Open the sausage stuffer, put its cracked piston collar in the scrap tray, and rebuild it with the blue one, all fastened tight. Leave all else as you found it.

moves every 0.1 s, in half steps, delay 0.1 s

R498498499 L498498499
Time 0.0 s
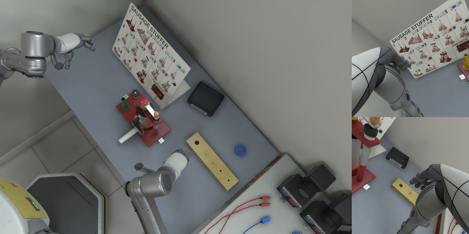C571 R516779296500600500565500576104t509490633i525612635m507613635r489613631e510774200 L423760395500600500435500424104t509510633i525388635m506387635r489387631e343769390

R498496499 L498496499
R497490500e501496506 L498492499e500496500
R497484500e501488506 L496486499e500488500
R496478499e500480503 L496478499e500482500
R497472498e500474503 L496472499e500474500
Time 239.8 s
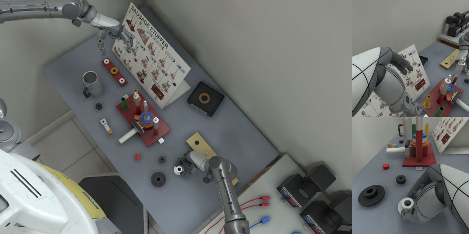C571 R527830299446579470451500587016t515527635i517571636m507547581r489543571e566747219 L459750399513587451403500475079t511497634i526401636m507401635r489457571e349693383

Rt501514497i501487496m500500497r500500497
Rt502519495i502482494m500500496
Rt502519495r500500497
R500486497t502519495m500500497r500500497e507488505
R500470497t502519494m500500497r500500497
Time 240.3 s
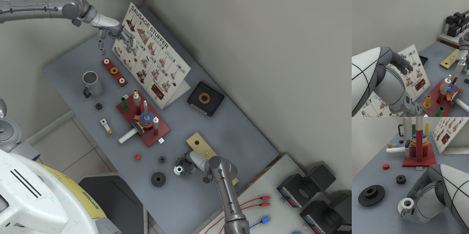C571 R527830299446579470451500587016t515527635i516571636m507547577r489543568e566747219 L459750399513587451403500475079t511497634i526401636m507401635r489457571e349693383

R499462498t502519494m500500497r500500497
R499464498t502519495m500500497r500501497
R499476498t502519495m500500497r500501497
Rt502519495m500500497r500501497
Rt502519495m500500497
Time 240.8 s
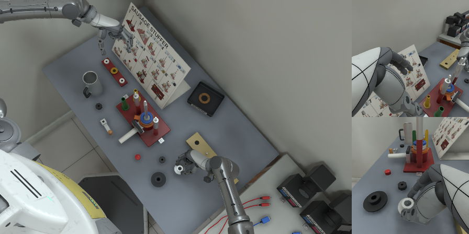C571 R527823299447579470451500587016t515527634i516571636m507547573r489544563e569742217 L459750399513587451403500475079t511497634i526401636m507401635r489457571e349693383

Rt502519495m500500497r500501498
R499496498t502519495m500501498
R498486501t502519495m500501498r500502499
R497470505500498500500t502519495m500501499
R491448511t502519495m500501499
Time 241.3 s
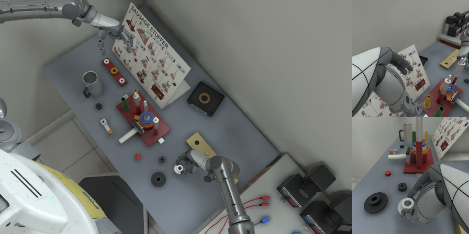C571 R527821299446579470451500587016t515527634i516571636m507548568r489546560e569741217 L459750399512587451403500475079t511497634i526401636m507401635r489457571e349693383

R486428514500496500500t502519495
R484412519500496500500t502519495e517456514
R484402521500496500500t502519495e518450519
R481400521500494500500t502519495e517450520
R483400520498494501500t502519495
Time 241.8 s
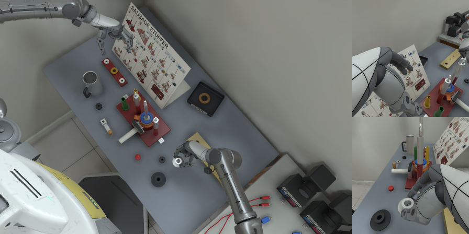C571 R523800304448579468448500585017t515527634i516571636m507549568r489547560e573731219 L459750399512587451403500475079t511497634i526401636m507401635r489457571e349693383

R483398523498496501500t502519495
R483398523501496502500t502519495
R481400524501494502500t502519495
R478402527t502519495e507456536
R471408537498494501500t502519495
